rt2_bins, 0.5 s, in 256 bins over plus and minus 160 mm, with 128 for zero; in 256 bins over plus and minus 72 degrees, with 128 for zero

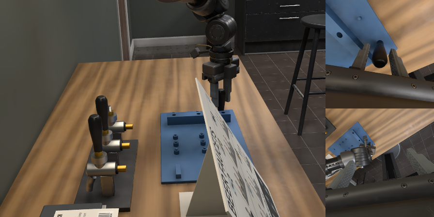R 457 20 511, 0 0 -100, 0 -100 0, 110. L 361 131 53, 0 0 -100, -44 -90 0, 42. Camera 67 1291 552, 35 -85 -40, -93 -36 -5

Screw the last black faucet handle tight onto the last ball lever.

0 128 128 128 128 128 128 0 128 128 128 128 128 128 246
